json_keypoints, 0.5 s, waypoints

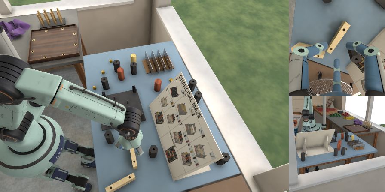R 454 22 138, -2 0 -100, 92 39 -2, 50, tips 0 -33 147, 28 16 146, -29 17 146. Base. Camera 540 -223 932, -8 54 -84, 99 16 1
{"arm": {"points": [456.3, 22.3, 258.4, 422.0, 8.3, 139.1, 486.2, 35.4, 137.8], "thumb": [0.0, -32.7, 146.5], "index": [28.3, 16.4, 146.3], "middle": [-28.6, 16.8, 146.2]}, "base": [0.0, 0.0, 0.000]}

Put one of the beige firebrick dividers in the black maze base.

{"arm": {"points": [464.8, 22.2, 210.6, 431.2, 9.4, 90.9, 496.5, 35.3, 90.4], "thumb": [0.0, -32.6, 146.2], "index": [29.0, 16.8, 146.2], "middle": [-28.8, 16.9, 146.3]}}
